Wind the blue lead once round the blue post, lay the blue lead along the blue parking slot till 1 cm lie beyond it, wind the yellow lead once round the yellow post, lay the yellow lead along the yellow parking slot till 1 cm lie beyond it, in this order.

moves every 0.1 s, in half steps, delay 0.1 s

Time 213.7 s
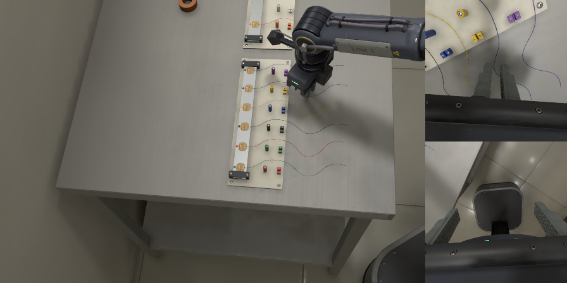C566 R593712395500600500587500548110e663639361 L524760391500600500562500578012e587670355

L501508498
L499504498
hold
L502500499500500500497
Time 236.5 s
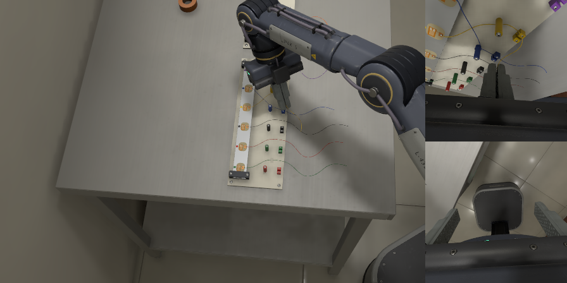C566 R593712394500600500587500548110e663639361 L512756379523587457589499546001e553684351

L532518524524462510500e535462498
L526506524524470512500e550466506
L518492526525480514500e551466504
L512486526523488514500e538464495
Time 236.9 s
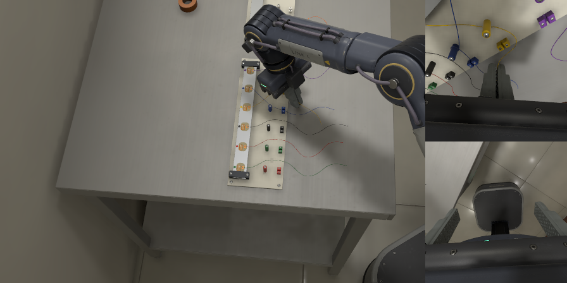C566 R593712394500600500587500548110e663639361 L518760384527594479572495569001e559676350

L507488525523492514500e529466492
L507496525520492513500
L506500519520492513500
L503500510518490511500
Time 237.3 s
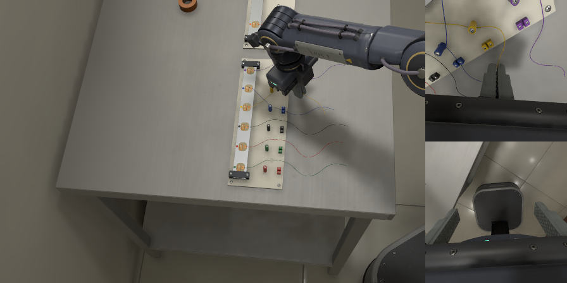C566 R593712394500600500587500548110e663639361 L520758390519598496567490573001e566668349

L501498504513492509500
hold
hold
hold
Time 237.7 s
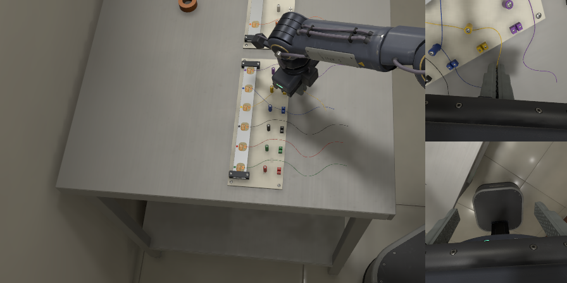C566 R593712395500600500587500548110e663639361 L520758392513599506564487576001e569664346

hold
L503498497
L505498496
L508498498
L508498498
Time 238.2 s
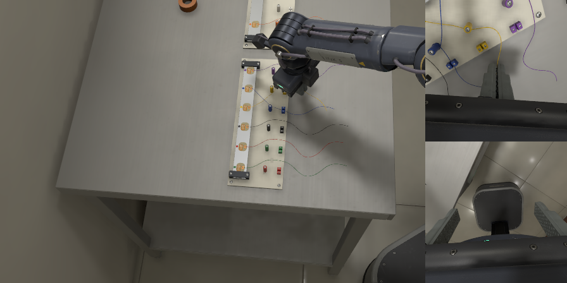C566 R593712394500600500587500548110e663639361 L521758391513599506564487576001e569664346

hold
hold
L504498499
hold
hold
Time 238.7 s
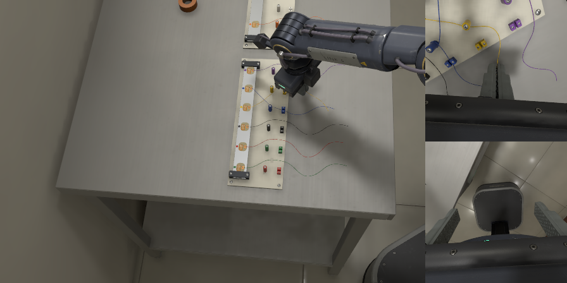C566 R593712395500600500587500548110e663639361 L521758391513599506564487576001e570664346

hold
L502498499
L506498500
L509498502
hold
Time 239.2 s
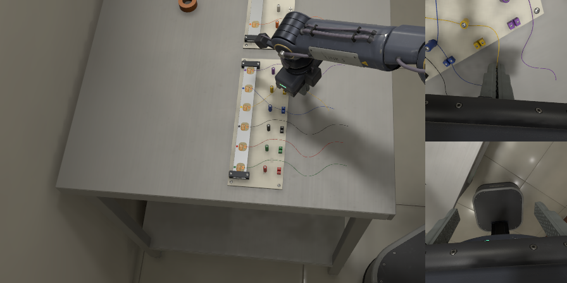C566 R593712394500600500587500548110e663639361 L522758391513599506564487576001e570663346

L504502499
L504506499
L504508499
L502510499
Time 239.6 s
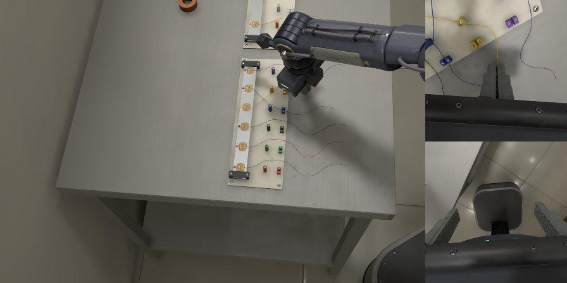C566 R593712394500600500587500548110e663639361 L523759392513599506564487576001e571664346

L501510498
L503510497
L504506499
L502502499
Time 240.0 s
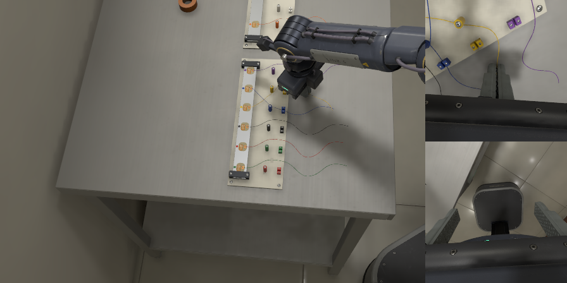C566 R593712395500600500587500548110e663639361 L523762391513599506564487576001e571664347

hold
hold
hold
L501498498500500500511
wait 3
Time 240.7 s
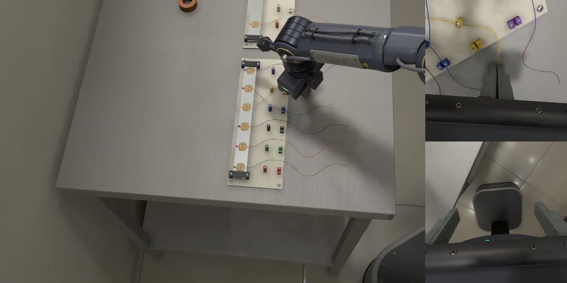C566 R593712395500600500587500548110e663639361 L523762392513599506564487576006e570665347

hold
hold
L502496499
L502490499
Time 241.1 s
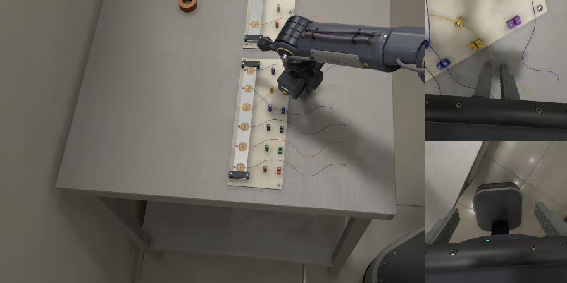C566 R593712395500600500587500548110e663639361 L523762391513599506564487576012e570665347

L502480499
L502472499
L502466499500510500500e508494498
L499466498499528502500
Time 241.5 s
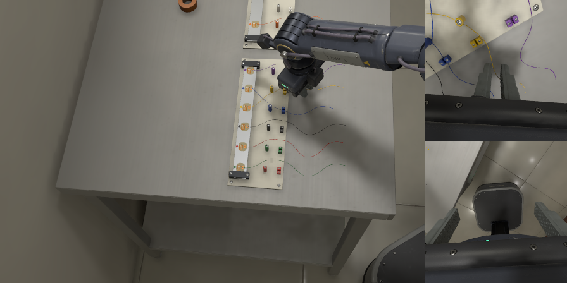C566 R593712394500600500587500548110e663639361 L523758392513599506564487576012e571663346

L500470500499554504500
L502476499499580504500
L502484499500598506500
L501492498500606508500
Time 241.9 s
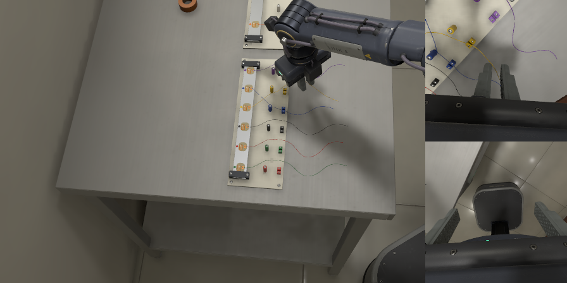C566 R593712395500600500587500548110e663639361 L523752392512599501587489548012e571662345

L500494500502614508500
L500494500504616507500
L500496500506616507500
L502498499507614504500
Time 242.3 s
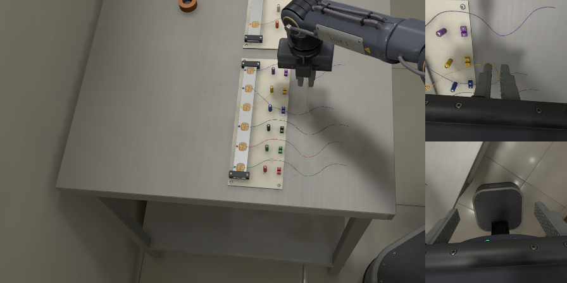C566 R593712395500600500587500548110e663639361 L523751392504600496596494471012e569660342

L502498499507614502500
L502500499506614500500
L502500499504616499500
L500498500502614499500
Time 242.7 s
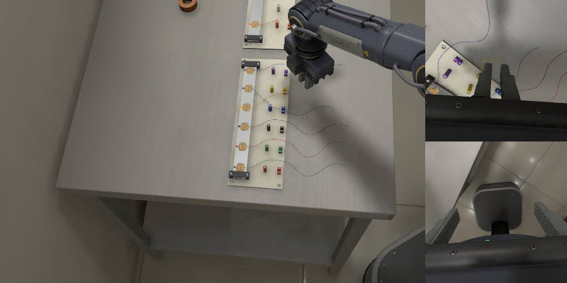C566 R593712394500600500587500548110e663639361 L523751392500600499544499410012e565656337

L502498499500612500500
L502498499500614500500
L502500499500614500500
L500500500500614500500
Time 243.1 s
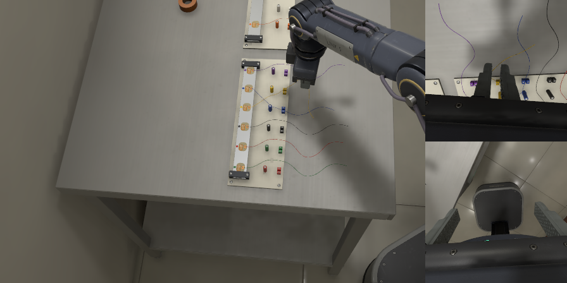C566 R593712395500600500587500548110e663639361 L523751392500600500456500410012e558656332

L502500499500614500500
L502498499500614500500
L502498499500614500500
L500498500500614500500
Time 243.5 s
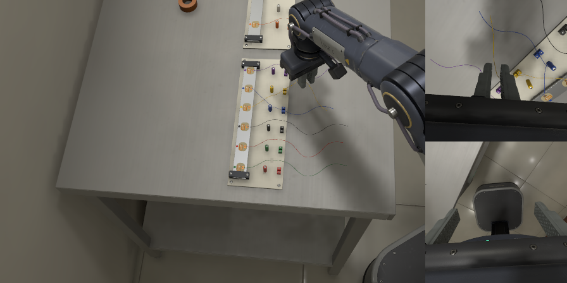C566 R593712394500600500587500548110e663639361 L523752392500600500404500471012e552657329

L502500499500614500500
L502500499500612500500
L502500499500614500500
L500498500500614500500
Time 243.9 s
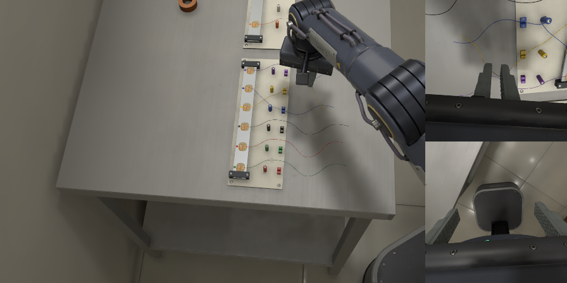C566 R593712394500600500587500548110e663639361 L523752393500600500414500550012e547659326

L502500499500614500500
L502504499500616500500
L502508499500610500500
L502508499500600500500
